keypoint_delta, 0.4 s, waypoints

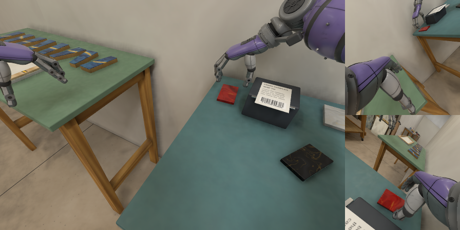R 192 271 468, 0 100 0, -91 0 42, 68, tips 15 5 125, 21 88 126, 4 88 125, -12 89 122. L -329 224 343, 1 99 12, -66 10 -75, 96, tips 15 12 123, 21 -106 124, 4 -106 125, -13 -107 122. Base. Head 0 42. Camera 328, 0 67 74, 100 0 0

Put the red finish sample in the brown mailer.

R495546496497500502506500499t500500500i500500500m500501500r500500500 L500500500
